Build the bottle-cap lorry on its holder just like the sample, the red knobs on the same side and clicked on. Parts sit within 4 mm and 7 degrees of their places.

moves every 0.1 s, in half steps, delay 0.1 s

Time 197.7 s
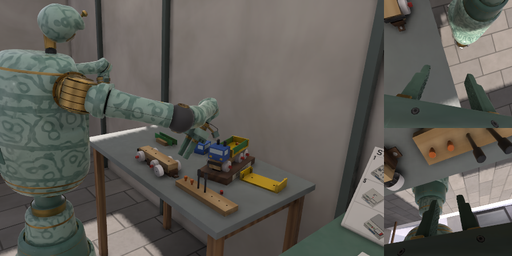C518 R497633551456584469556498417030e495578501 L391615651506594467402500481060e318571655

B520477498
B522474498
B524472498
B525471498
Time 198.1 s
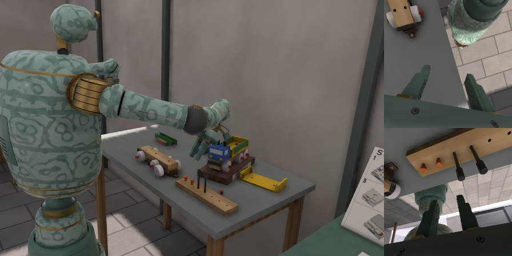C518 R509633548456584469555499417030e506578499 L404615649506594467402499481060e330571653

B525470498
B524471498
B522474498
B519478498
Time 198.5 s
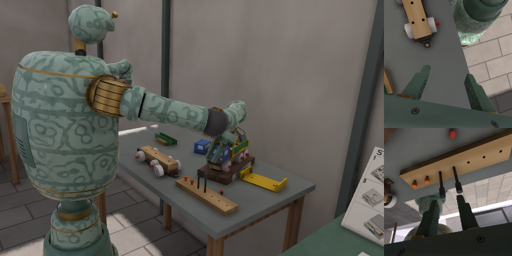C518 R525633544455584469555499416030e522578495 L420615646505594467402499482060e347571651

B515483498
B510488499
B506493499
hold
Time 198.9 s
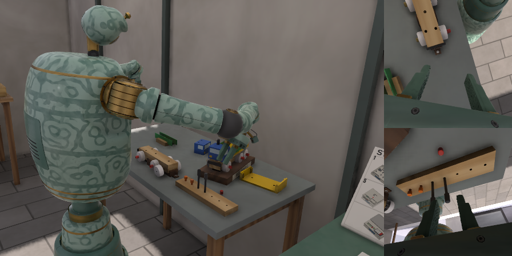C518 R535634542455584470554499416030e531578493 L431615644505594467402499482060e357571650

hold
R498504501
R498522501
R500544500
